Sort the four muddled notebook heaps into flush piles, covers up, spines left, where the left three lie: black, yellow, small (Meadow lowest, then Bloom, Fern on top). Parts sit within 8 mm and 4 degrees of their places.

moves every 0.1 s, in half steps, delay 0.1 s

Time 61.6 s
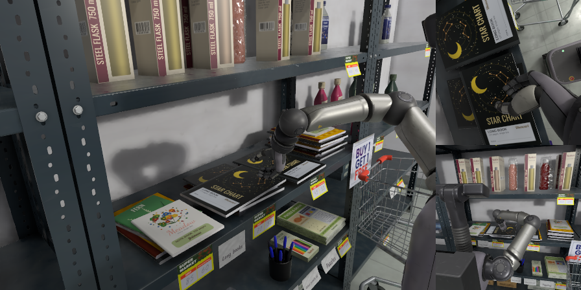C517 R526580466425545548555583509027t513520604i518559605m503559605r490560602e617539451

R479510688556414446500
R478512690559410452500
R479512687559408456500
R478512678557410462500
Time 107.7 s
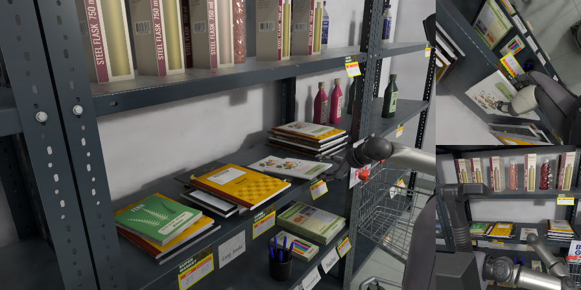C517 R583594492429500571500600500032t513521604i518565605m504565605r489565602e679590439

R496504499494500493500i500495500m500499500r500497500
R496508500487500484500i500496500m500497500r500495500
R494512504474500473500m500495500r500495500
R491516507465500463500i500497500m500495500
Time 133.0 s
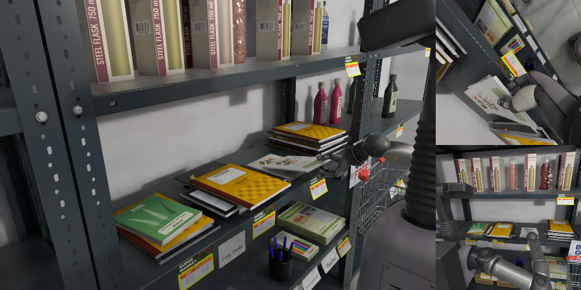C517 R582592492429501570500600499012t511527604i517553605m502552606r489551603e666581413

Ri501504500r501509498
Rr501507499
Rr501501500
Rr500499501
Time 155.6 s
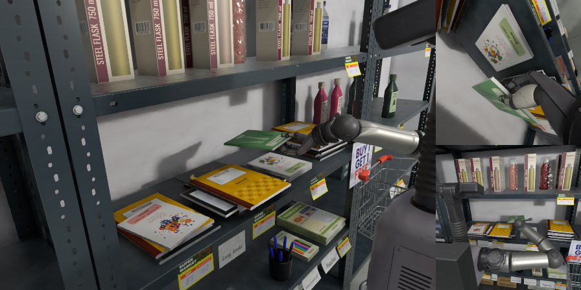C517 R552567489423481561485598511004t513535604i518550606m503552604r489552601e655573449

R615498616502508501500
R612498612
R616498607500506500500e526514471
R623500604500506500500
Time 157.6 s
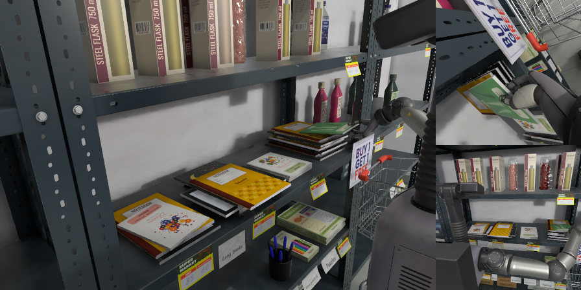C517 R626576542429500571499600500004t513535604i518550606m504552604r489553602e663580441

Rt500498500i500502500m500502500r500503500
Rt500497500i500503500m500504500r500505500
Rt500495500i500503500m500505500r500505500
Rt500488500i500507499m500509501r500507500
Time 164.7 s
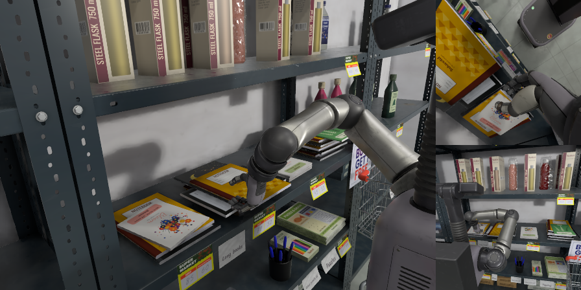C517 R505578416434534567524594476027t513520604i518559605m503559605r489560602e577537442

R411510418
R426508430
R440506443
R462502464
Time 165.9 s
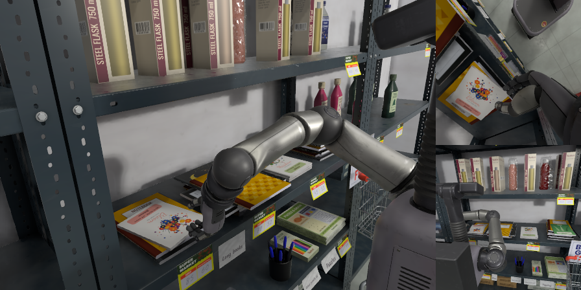C517 R484580397433534566524594476027t513520604i518559605m503559605r489560602e558539422

R540498462
R533498468
R520498480
R510500491
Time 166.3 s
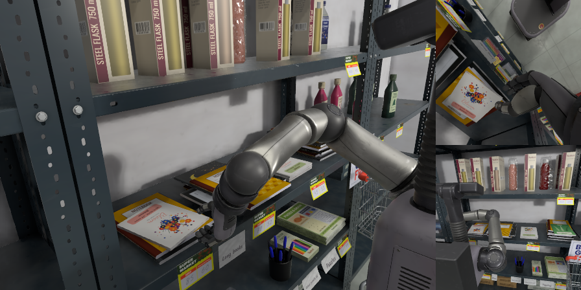C517 R490580391433534566524594476027t513520604i518559605m503559605r489560602e559538421

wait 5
R500500500
hold
hold
B500503500
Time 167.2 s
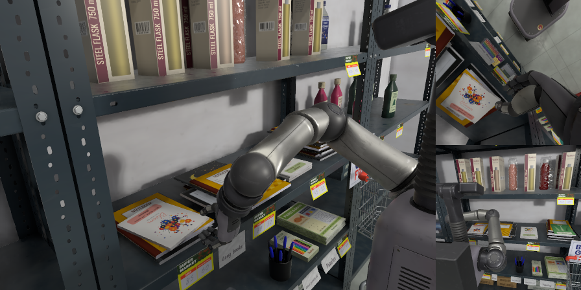C517 R491580390433534566524594476027t513520604i518559605m503559605r489560602e559537420

B499513500
B497526500
B495540501
B494550501
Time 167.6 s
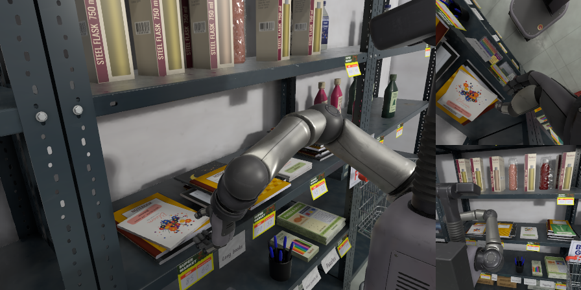C517 R487580385433534566524594476027t513520604i518559605m503559605r489560602e556537417

B494558501
B494562501
B493564501
B493561501
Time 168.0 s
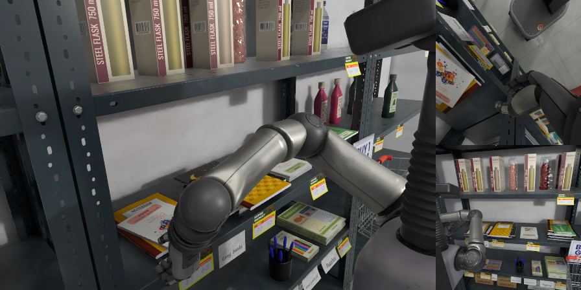C517 R473580367433534566524594476027t513520604i518559605m503559605r489560602e541537398

B494555501
B495546501
B496535500
B498522500
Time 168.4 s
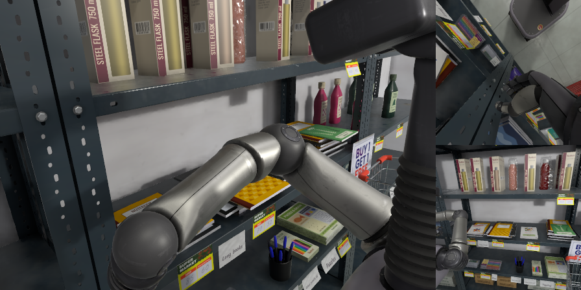C517 R458580348433534566525594476027t513520604i518559605m503559605r489560602e526537379

hold
hold
hold
hold
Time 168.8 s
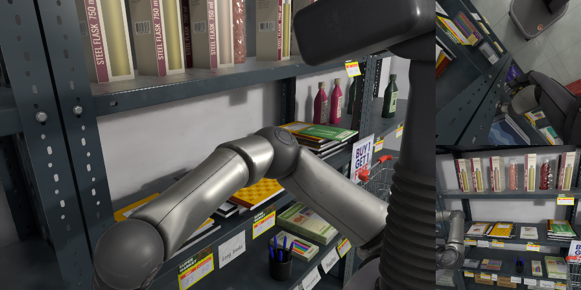C517 R455580344433534566524594476027t513520604i518559605m503559605r489560602e522537375

hold
hold
hold
R504500506501498498500
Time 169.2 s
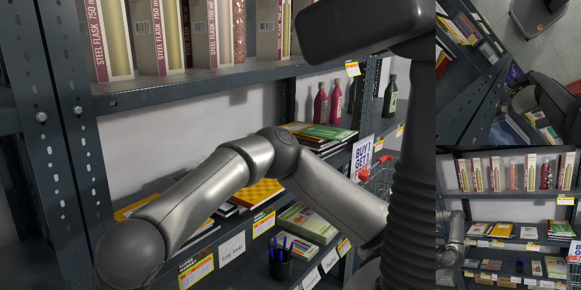C517 R454580344433534566524594476027t513520604i518559605m503559605r489560602e523537375

R519502530505490491500
R537502561509480482500
R556504596514468473500
R563506616519460467500
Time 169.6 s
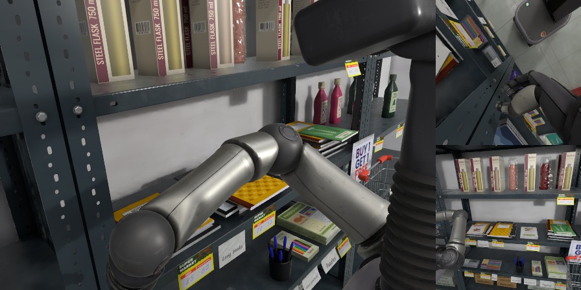C517 R458581350431536562532593481027t513520604i518559605m503559605r489560602e525537379

R559508622523452462500
R544508617526448460500
R516508611530444460500
R487508608532440461500
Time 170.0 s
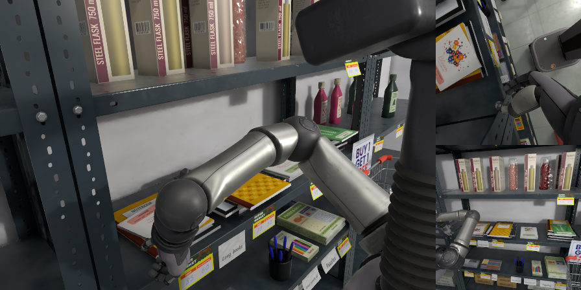C517 R467582368425544549551586502027t513520604i518559605m503559605r489560602e538538395

R458508619536434460500
R436508632541428460500
R417506646547420460500
R406506655548414463500
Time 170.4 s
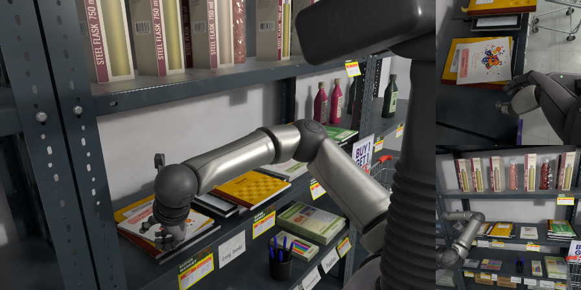C517 R460584391421556526561565545027t513520604i518559605m503559605r489560602e544542402

R397506660551410466500
R393506661550410470500
R393506654550414476500
R395506644546418481500
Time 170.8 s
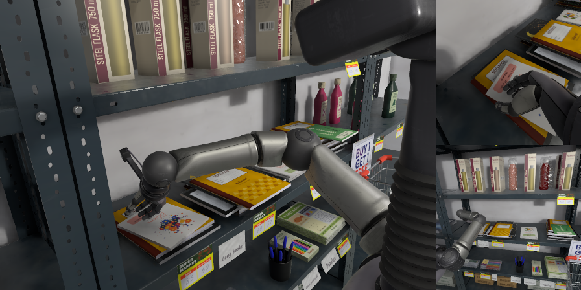C517 R443586418427568503537535586027t513520604i518559605m503559605r489560602e542547404

R406506625540428485500
R418508606534438489500
R436510579526452493500
R454510555518466496500
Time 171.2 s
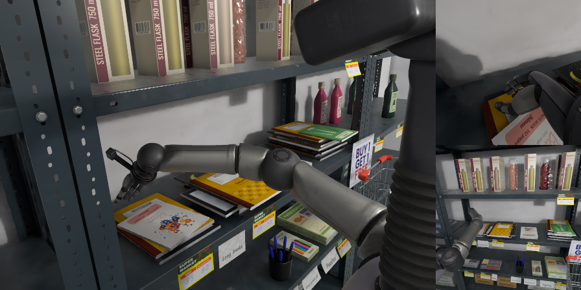C517 R428588439436576490500513599027t513520604i518559605m503560605r489560602e531557401

R474508529511480500500
R488504510
hold
hold
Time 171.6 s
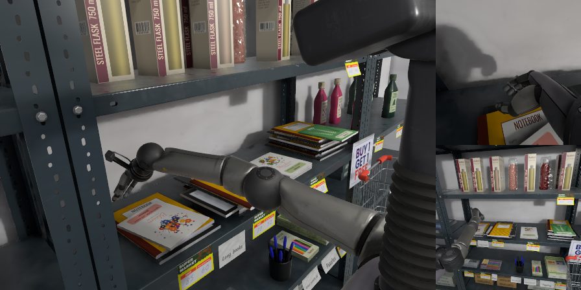C517 R424590445439578487488507599027t513520604i518559605m503560605r489560602e522564394

hold
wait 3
R501496496
hold
hold
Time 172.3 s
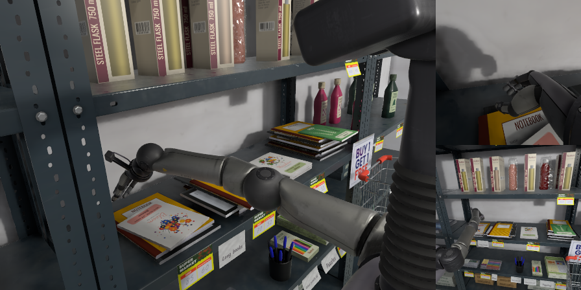C517 R424590444438578487488507599027t513520604i518559605m503560605r489560602e522564394

hold
R501512498
R501526498
R501534498
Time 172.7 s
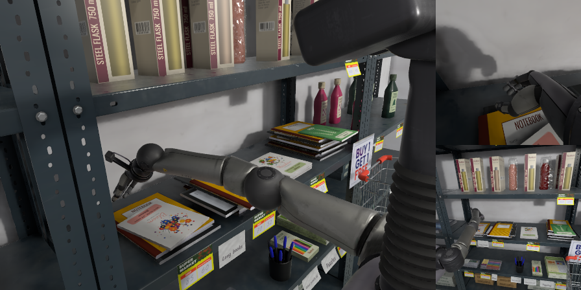C517 R424591444438578487488507599027t513520604i518559605m503560605r489560602e522564394

R502532494
R515520484
R528508470
R540500462
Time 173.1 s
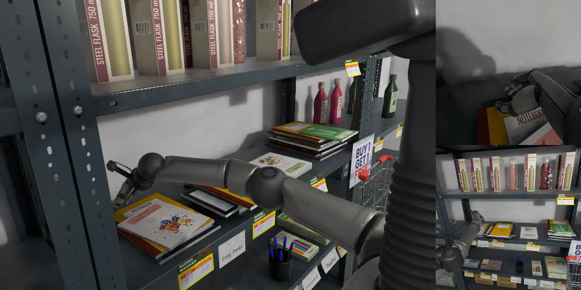C517 R424596444438578487488507599027t513520604i518559605m503560605r489560602e525566397

R543500459
R532502467
R518500481r500498500
R502492494r499497500
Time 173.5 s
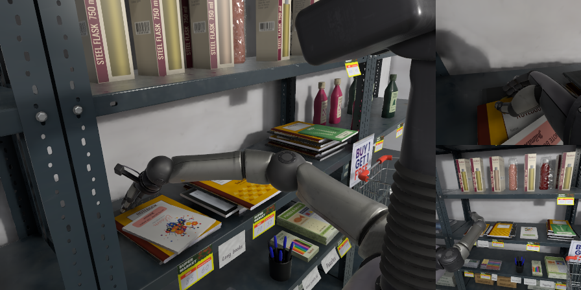C517 R431596437438577488488506599027t513520604i518559605m503560605r490561602e535560405

R498486499
R504484495r499497500
R516488485499500502500
R534494472r501500500e543488522
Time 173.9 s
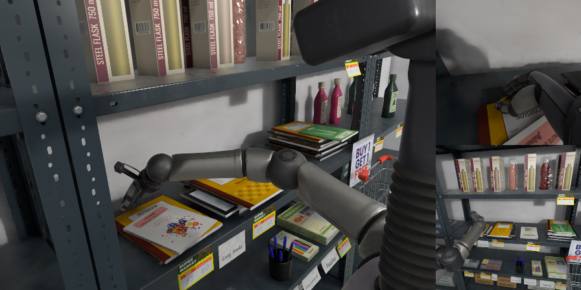C517 R431594437438578487488507599027t513520604i518559605m503560605r489558602e536559405

R549496461500500504500r500501500
R563498451500500506500
R573498442500500506500r500501500
R578498440498500506500
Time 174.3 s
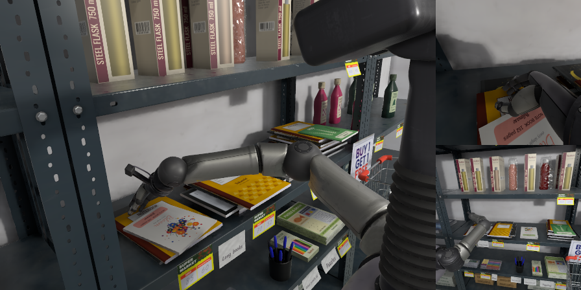C517 R438594432437576487488506599027t513520604i518559605m503560605r489559602e545556409

R579498438498500506500
R573500442498500506500
R565500447498500506500
R550500459e544506512
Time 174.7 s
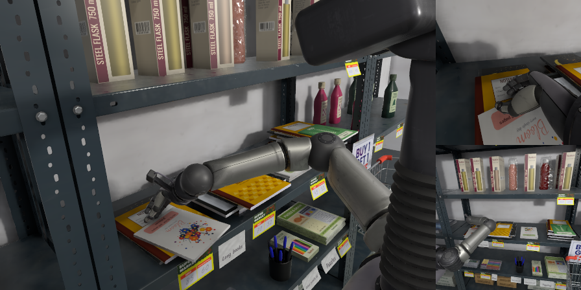C517 R453594421433573487488507599027t513520604i518559605m503559605r490560602e558553413

R535500470499498502500e533504508
R519500484
R508496490
R501478496
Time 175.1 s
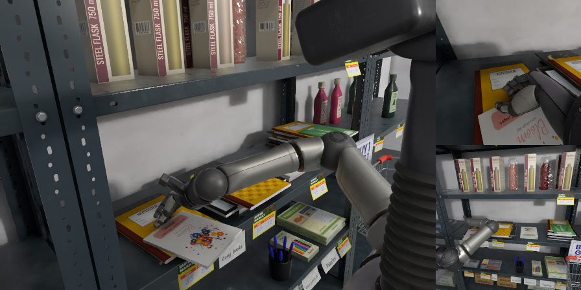C517 R458594416432572486487507599027t513520604i518559605m503560605r490560602e564553415

R501458496498502499500
R518454498489514500500
R542466496476530502500
R579480495456550503500
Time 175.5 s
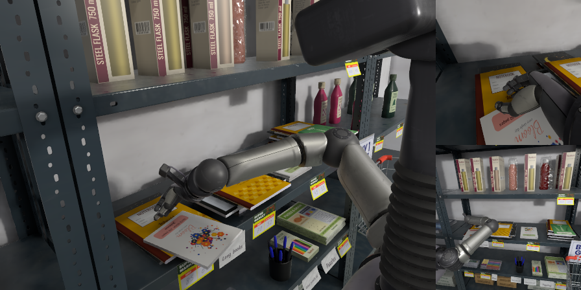C517 R460588416431572487491510599027t513520604i518559605m503560605r490560602e566551414

R607486493441568504500
R627490492430578504500
R634496490423582505500
R634500490421580507500
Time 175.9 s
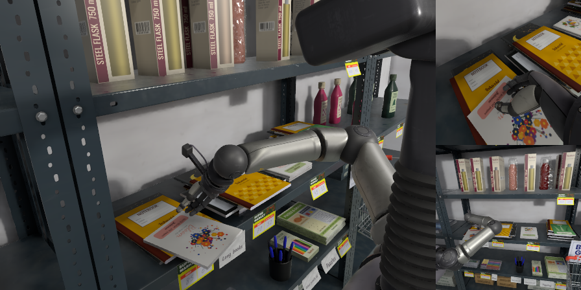C517 R478586415425565491528543586027t513520604i518559605m503560605r490560602e576550414

R634506490420580508500
R634510490419576510500
R630514489419574512500
R610518490430560510500
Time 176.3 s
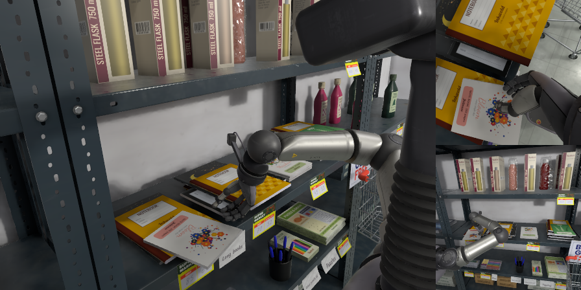C517 R498586414419558498552573544027t513520604i518559605m503560605r490560602e593555413

R582522492447546510500
R546534496468526505500
R518546498
R503554499
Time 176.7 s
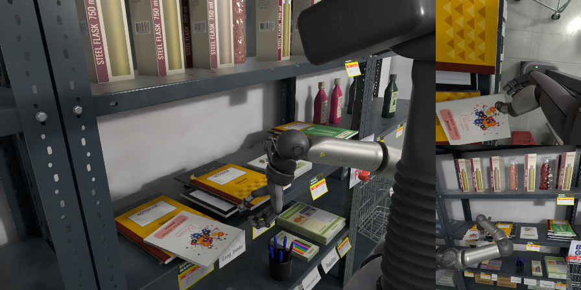C517 R514591413415553504553585499027t513520604i518559605m503560605r490560602e609565409

R496552499
R496536499
hold
hold
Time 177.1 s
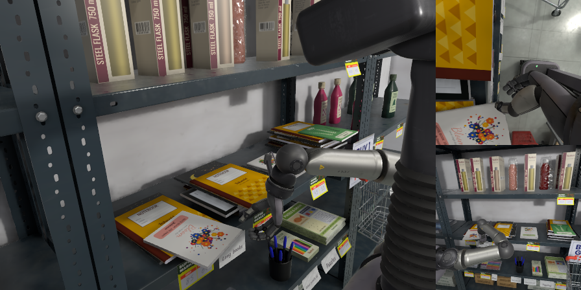C517 R514599413415553504553585498027t513520604i518559605m503560605r490560602e610568409

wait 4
R498500499
hold
hold
R481500499
R464498499
R445500499500498500500
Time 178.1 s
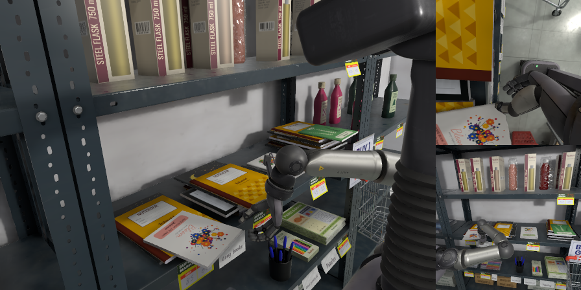C517 R513599413415553504553585498027t513520604i518559605m503560605r490560602e610568409

R437500498
R441500497500498500500e445482520
R454498498501498503500
R477492498502498518500
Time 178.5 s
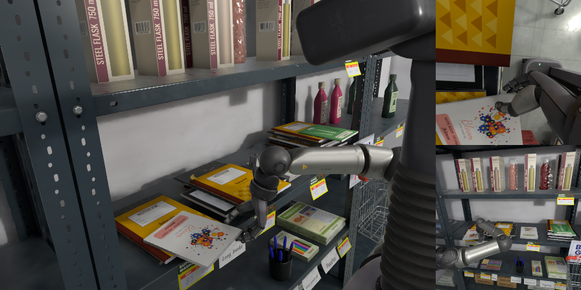C517 R504599413415553503553585498027t513520604i518559605m503559605r490560602e601563413

R496486499501500537500
R511478498500500564500
R518474498500500579500
R518472498502500580500
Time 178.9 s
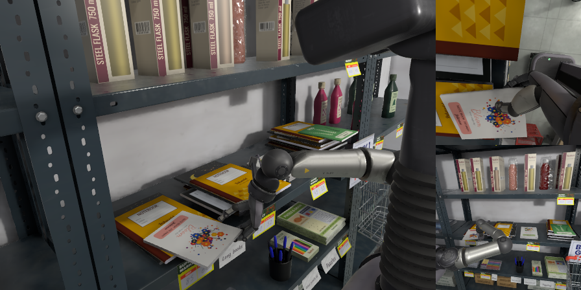C517 R501597413407537503537593499027t513520604i518559605m503560605r490560602e606567411

R513476499503500565500t500503500i500495500m500495500
R507484498502500541500t500504500
R501492498t500504500i500494500m500497500
Rt500504500i500494500m500501499
